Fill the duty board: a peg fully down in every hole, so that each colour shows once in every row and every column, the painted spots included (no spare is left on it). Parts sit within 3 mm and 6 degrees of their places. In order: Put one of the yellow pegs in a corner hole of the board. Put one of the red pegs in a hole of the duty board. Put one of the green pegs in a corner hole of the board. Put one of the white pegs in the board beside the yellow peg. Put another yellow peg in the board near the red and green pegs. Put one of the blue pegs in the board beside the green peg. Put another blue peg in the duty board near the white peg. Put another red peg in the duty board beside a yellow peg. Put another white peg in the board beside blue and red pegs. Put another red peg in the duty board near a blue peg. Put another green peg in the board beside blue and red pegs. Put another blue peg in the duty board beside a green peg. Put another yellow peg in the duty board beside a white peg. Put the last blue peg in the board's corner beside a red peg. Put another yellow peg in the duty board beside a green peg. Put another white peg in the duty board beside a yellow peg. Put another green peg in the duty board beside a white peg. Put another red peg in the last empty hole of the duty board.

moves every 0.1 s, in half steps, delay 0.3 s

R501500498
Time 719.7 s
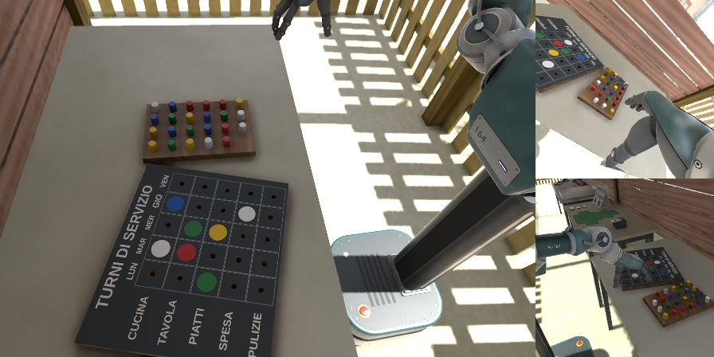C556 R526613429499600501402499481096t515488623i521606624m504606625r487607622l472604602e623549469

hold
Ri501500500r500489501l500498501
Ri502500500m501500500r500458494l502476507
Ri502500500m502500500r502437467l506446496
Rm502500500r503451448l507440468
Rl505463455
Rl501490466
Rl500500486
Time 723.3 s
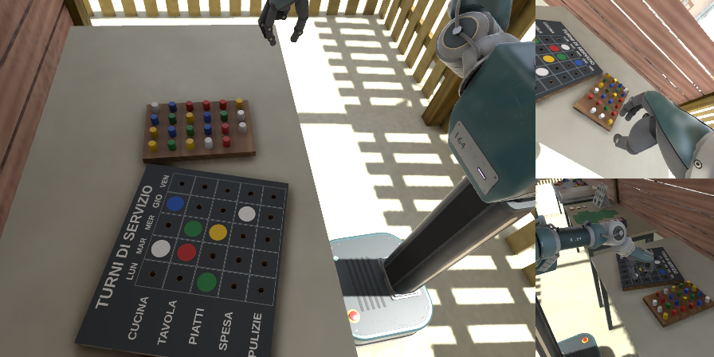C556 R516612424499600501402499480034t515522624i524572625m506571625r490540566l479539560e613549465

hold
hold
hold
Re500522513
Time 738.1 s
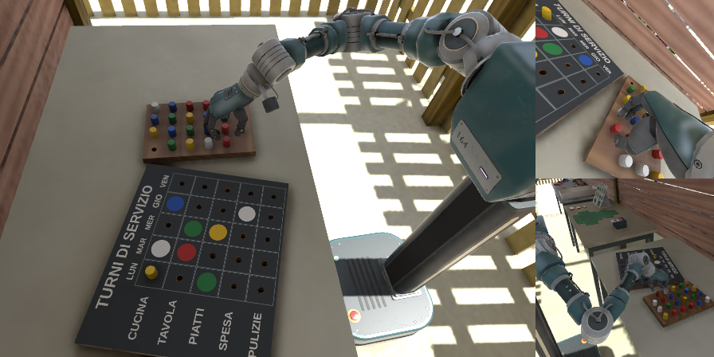C556 R484662393500600500401500485034t515522624i524571625m507571625r490540566l479539559e564628458

hold
R502512501t500504500i500495500m500494500
R501526503t500510500i500490500m500489500
R501534503t500510500i500490500
R502530501t500508501i500495500
R503520499t500502500i500497500
R503512499t500499500i499499500
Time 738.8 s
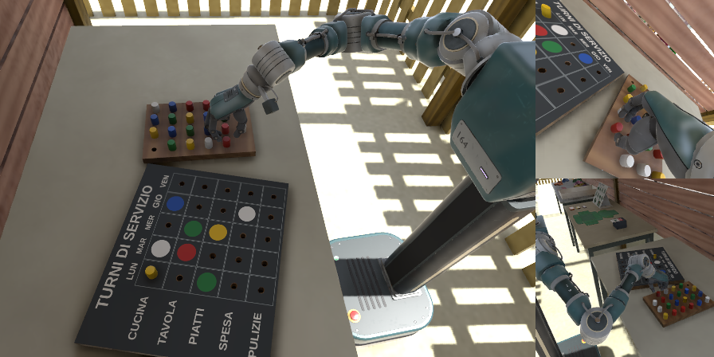C556 R484666394500600500401500485017t515530624i524562625m507562625r490540566l479539559e565629458

Rt501506498i499496499m499496499r500500499l500500499
Rt502513496i499494498m499493497r500500497l501500497
Rt502514495i499493498m499493497
Rt501515496i498492498m500492497r500500497l501501497
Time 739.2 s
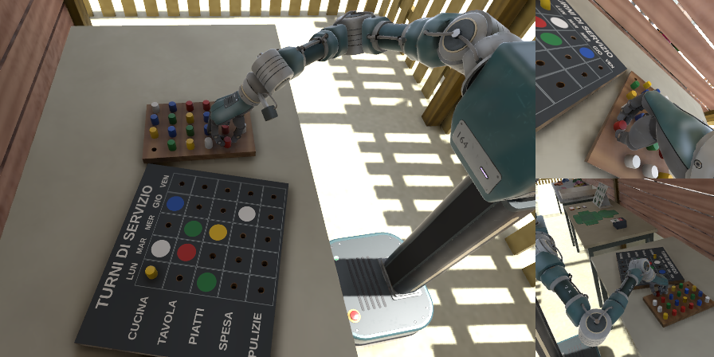C556 R484669394500600500401500485014t515531624i524561625m507560625r490540566l479539559e566630457

Rt501513496r500500497l501500497
Ri498491497l500500498
Rr500500497l500500498
hold
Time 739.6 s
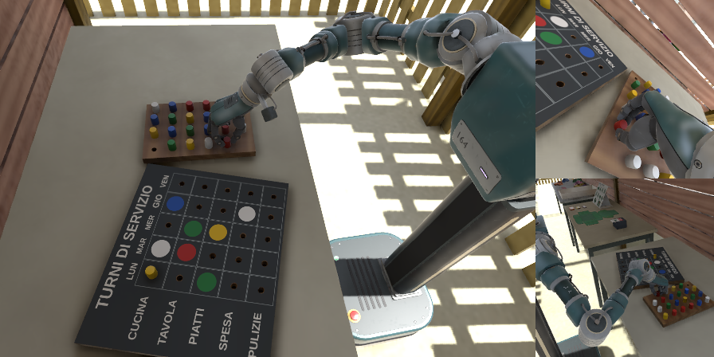C556 R484669394500600500401500485012t515533624i523561626m506560625r490540562l479539555e566630457

Rt500513496i499492498r500501497l500501498
R503496499
R503490499
R503478499r499501499l500501499
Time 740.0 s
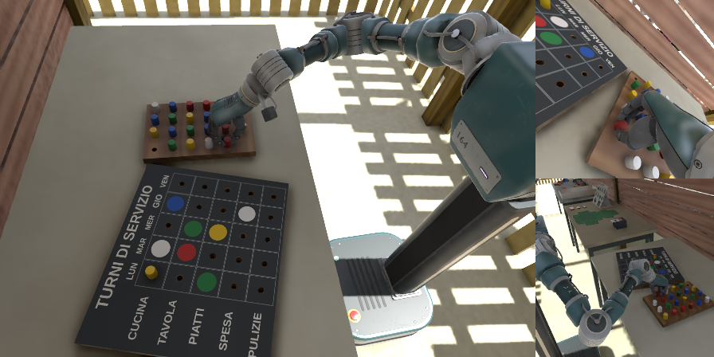C556 R484669394500600500401500485012t515532624i523560626m506559625r490540559l479540553e566630457

R503466499t501511496i499493497m500494497
R501452496t501510497i499494498m500494498r500501499l500501499
R498436493t501510497i499495498r500501499
R490430475500496500500t501513496i499494498
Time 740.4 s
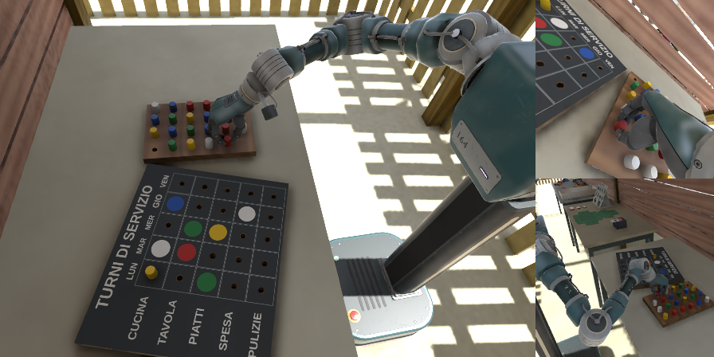C556 R484666394500600500401500485012t514532624i524560626m506559625r490541557l479541552e565629458

R479434446500490500500t502514496m499493497r500501499e445500463
R468452418500486500500t502513496
R460466403502484501500
R458482398500484500500
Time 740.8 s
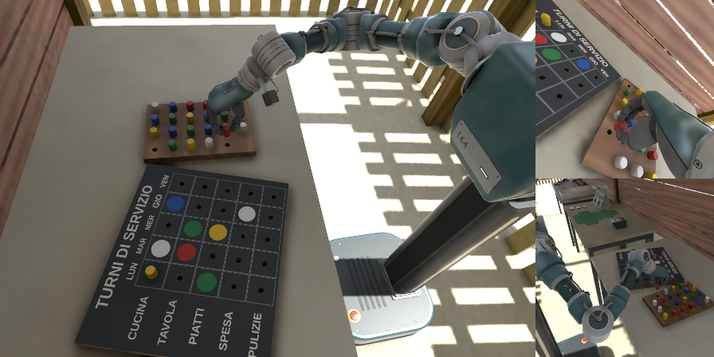C556 R482654391500600500401500483012t514532624i524559625m507559626r490542556l478541551e558627454

R458490398499482502500
R458498398499482502500t501511497i498495498m500495498
R458502398501482503500t501510497
R459508394500482500500t501511497
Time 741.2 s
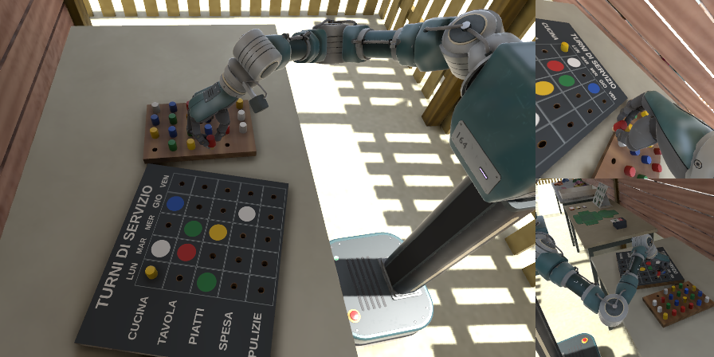C556 R474648372501600500404500472012t515532624i524559625m506559625r490543556l478541551e543631438

R457512393499482502500t501514496i499493498m500493497
R461520401499484502500
R465530413499486502500
R475542434499490502500i499492497m499493497
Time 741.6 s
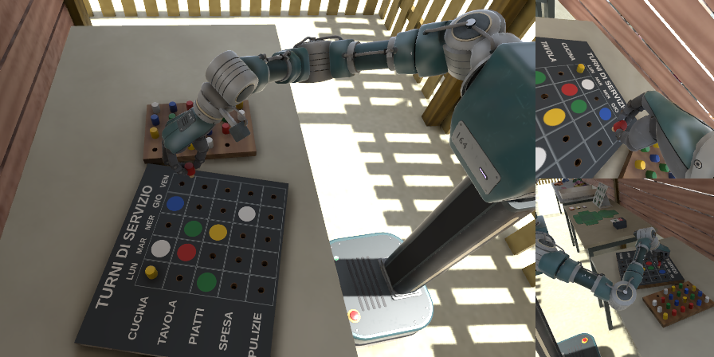C556 R465650351501600500408501460012t515532624i523560625m506559625r490543556l478541551e533631419

R484550456499494502500
R494548476499496502500t501512496i498493497
R499534491
R501518498t501509498i499496499m500495498
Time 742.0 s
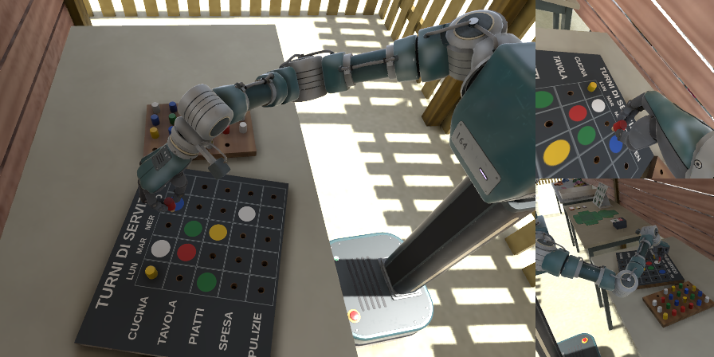C556 R458656335500600500412500452012t515532624i524559625m506559625r490543556l478541551e530632407

hold
Rt501510497
hold
hold
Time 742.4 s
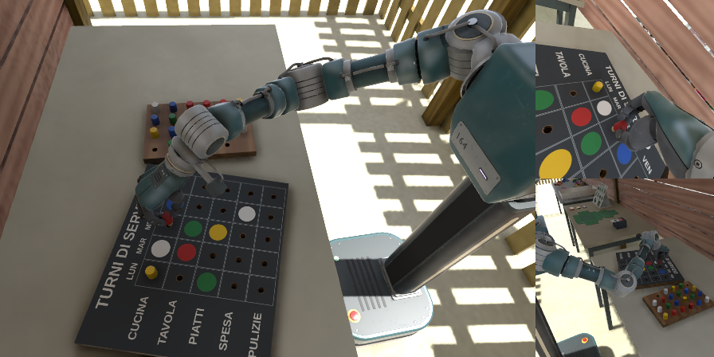C556 R457663333500600500413500451013t515532624i524560625m506559625r490543556l478541551e531634406

Rt501508498m500496498
hold
Rt501509497i499494498
hold
